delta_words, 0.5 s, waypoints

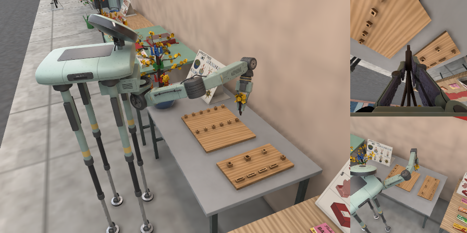R 298 845 1307, -20 90 -39, 90 1 -43, 13. Base. Camera 1070, -5 56 83, 100 8 0

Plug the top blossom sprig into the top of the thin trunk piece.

R left 109 up 73 away 132 tipaway 8 cw 29 close 13
